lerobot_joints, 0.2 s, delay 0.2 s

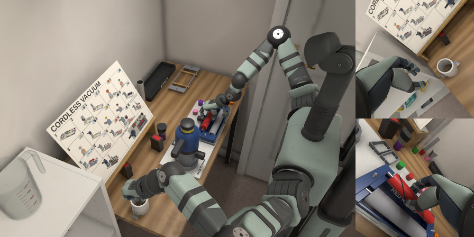R joints 137 39 26 129 36 26 -18, 464 -227 67, 0 0 -100, 100 0 0, 25, tips 13 20 104, 20 58 105, 5 58 105, -8 36 47. L joints 147 61 44 108 60 -1 -47, 512 341 201, -1 -1 -100, -100 0 1, 26, tips 13 -20 105, 20 -58 106, 6 -58 105, -9 -34 55. Torso joints 612. Base. Camera 174 751 1092, 29 -64 -71, -91 -41 0
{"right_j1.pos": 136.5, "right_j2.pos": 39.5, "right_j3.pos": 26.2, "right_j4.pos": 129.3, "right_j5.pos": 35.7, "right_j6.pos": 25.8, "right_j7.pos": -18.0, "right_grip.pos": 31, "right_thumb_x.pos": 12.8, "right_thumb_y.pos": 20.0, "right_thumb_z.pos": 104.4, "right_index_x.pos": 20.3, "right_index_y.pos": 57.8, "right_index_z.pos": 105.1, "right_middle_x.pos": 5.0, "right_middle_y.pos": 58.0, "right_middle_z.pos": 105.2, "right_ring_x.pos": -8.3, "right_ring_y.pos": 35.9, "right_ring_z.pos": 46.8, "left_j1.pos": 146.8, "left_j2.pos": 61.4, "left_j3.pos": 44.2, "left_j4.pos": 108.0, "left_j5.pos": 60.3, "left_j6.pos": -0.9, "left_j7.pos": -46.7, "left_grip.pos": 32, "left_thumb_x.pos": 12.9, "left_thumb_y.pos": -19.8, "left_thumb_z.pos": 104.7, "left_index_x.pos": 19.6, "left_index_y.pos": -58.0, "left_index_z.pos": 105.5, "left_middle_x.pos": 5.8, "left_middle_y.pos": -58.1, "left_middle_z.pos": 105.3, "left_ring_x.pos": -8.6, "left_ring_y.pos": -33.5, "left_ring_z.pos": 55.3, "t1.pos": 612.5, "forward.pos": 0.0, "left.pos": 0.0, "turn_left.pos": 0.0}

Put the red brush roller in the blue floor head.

{"right_j1.pos": 136.4, "right_j2.pos": 39.2, "right_j3.pos": 26.4, "right_j4.pos": 129.0, "right_j5.pos": 35.7, "right_j6.pos": 25.5, "right_j7.pos": -17.8, "right_grip.pos": 13, "right_thumb_x.pos": 14.8, "right_thumb_y.pos": 38.3, "right_thumb_z.pos": 99.2, "right_index_x.pos": 19.0, "right_index_y.pos": 47.7, "right_index_z.pos": 102.4, "right_middle_x.pos": 4.7, "right_middle_y.pos": 49.9, "right_middle_z.pos": 102.2, "right_ring_x.pos": -8.3, "right_ring_y.pos": 35.5, "right_ring_z.pos": 47.2, "left_j1.pos": 146.8, "left_j2.pos": 61.4, "left_j3.pos": 44.2, "left_j4.pos": 107.9, "left_j5.pos": 60.3, "left_j6.pos": -0.9, "left_j7.pos": -46.7, "left_grip.pos": 32, "left_thumb_x.pos": 13.1, "left_thumb_y.pos": -20.2, "left_thumb_z.pos": 104.7, "left_index_x.pos": 19.6, "left_index_y.pos": -58.1, "left_index_z.pos": 105.5, "left_middle_x.pos": 5.8, "left_middle_y.pos": -58.1, "left_middle_z.pos": 105.3, "left_ring_x.pos": -8.6, "left_ring_y.pos": -33.5, "left_ring_z.pos": 55.4, "t1.pos": 612.5, "forward.pos": 0.0, "left.pos": 0.0, "turn_left.pos": 0.0}
